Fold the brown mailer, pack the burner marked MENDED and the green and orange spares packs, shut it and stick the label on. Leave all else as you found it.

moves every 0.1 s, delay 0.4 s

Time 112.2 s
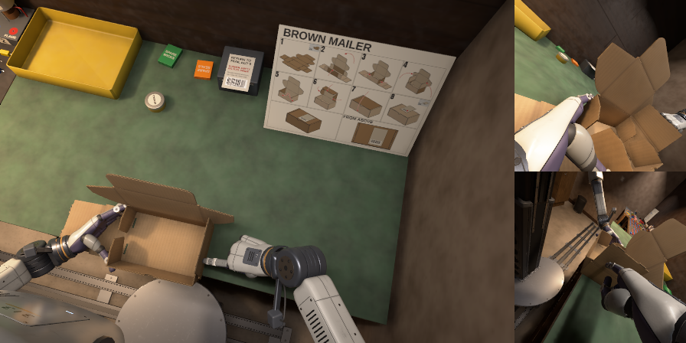C570 R495723271500600500404500527000t527583587i531638603m505541564r490538559l479537554e549648197 L420736289597507477477502403096t509533611i524367608m505358613r484365607l469376584e332686223

Ri496505494 Lt505496504i501499500
Ri505499502 Lt508499501i501502502l497501501
Ri511494509 Lt510501500i500506506
Ri511491512 Lt509503498i500510508
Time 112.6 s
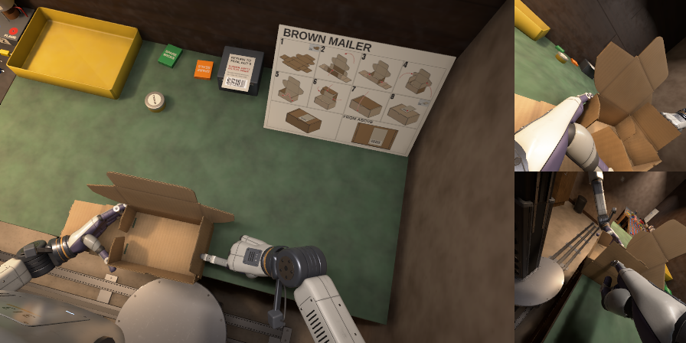C570 R495723271500600500404500527000t527583587i521647591m505541564r490538559l479537554e549648197 L420736288597508476476503403096t512531613i524364605m505358612r484364607l469375583e332686223

Ri511490511
Ri508489510
Ri500498502
Ri492506494
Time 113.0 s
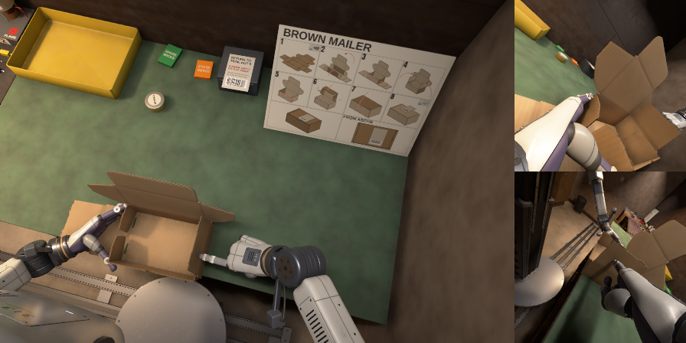C570 R495723271500600500404500527000t527583587i526646594m505541564r490538559l479537554e549648197 L420736288597508476476502403096t519530615i524364605m505357612r484364607l469376584e332686223

Ri490509491
Ri489511487
Ri489510486
Ri492509486
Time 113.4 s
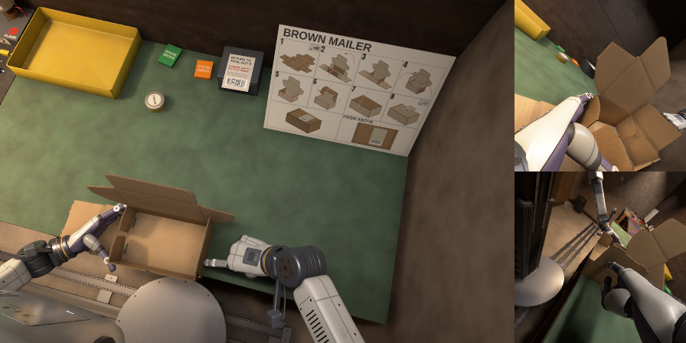C570 R495723271500600500404500527000t527583587i533636604m505541564r490538559l479537554e549648197 L420736289597508477477502403096t521532614i525367607m505357612r484364607l469376584e332686223

Ri500505492
Ri510499502
Ri511492511
Ri511491512 Lt508497502i501494494m500497498r499498498
